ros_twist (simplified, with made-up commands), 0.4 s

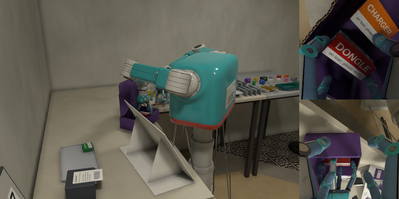R 378 -215 927, 1 53 -85, -69 61 38, 80, tips 0 -47 123, 46 0 123, 0 46 123, -47 0 123. L 419 -83 886, 0 -1 -100, 0 100 -1, 96, tips 0 55 123, 48 0 127, 0 -55 123, -48 0 126. Base. Camera -364 1275 1538, 45 -83 -34, -88 -47 -1

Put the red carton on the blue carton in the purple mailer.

right_twist: {linear: {x: 0.000, y: 0.000, z: 0.000}, angular: {x: 0.00, y: 0.00, z: 0.00}}
right_gripper: {position: 0.079}
right_thumb: {thumb_x: 0.000, thumb_y: 0.000, thumb_z: 0.000}
right_index: {index_x: 0.000, index_y: 0.000, index_z: 0.000}
right_middle: {middle_x: 0.000, middle_y: 0.000, middle_z: 0.000}
right_ring: {ring_x: 0.000, ring_y: 0.000, ring_z: 0.000}
left_twist: {linear: {x: -0.001, y: 0.000, z: -0.057}, angular: {x: 0.00, y: 0.00, z: 0.00}}
left_gripper: {position: 0.096}
left_thumb: {thumb_x: 0.000, thumb_y: 0.000, thumb_z: 0.000}
left_index: {index_x: 0.000, index_y: 0.000, index_z: 0.000}
left_middle: {middle_x: 0.000, middle_y: 0.000, middle_z: 0.000}
left_ring: {ring_x: 0.000, ring_y: 0.000, ring_z: 0.000}
cmd_vel: {linear: {x: 0.000, y: 0.000}, angular: {z: 0.000}}
